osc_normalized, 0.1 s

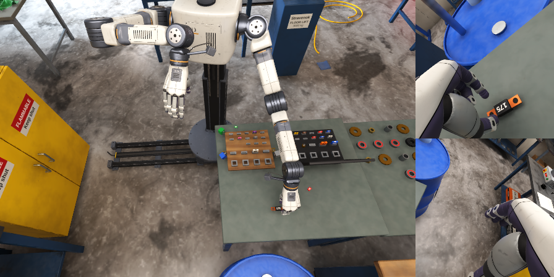R 520 19 1380, 0 0 -100, 100 0 0, 96, tips 15 -12 123, 21 106 124, 4 106 125, -13 107 122, -28 104 102. L 690 483 927, 0 0 -100, -98 -22 0, 16, tips 15 -25 124, 15 -68 125, 6 -44 74, -10 -40 66, -21 -39 59. Base. Camera 1008 240 2019, -48 -14 -86, -22 98 -4

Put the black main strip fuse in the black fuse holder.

[0.000, 0.000, 0.000, 0.000, 0.000, 0.000, -1.00, 0.000, 0.000, 0.000, 0.000, 0.000, 0.000, 0.000, 0.000, 0.000, 0.000, 0.000, 0.000, 0.000, 0.000, 0.000, 0.002, -0.014, -0.027, 0.000, 0.000, 0.000, 0.66, 0.000, 0.000, 0.000, 0.000, 0.000, 0.000, 0.000, 0.000, 0.000, 0.000, 0.000, 0.000, 0.000, 0.000, 0.000, 0.000, 0.000, 0.000]
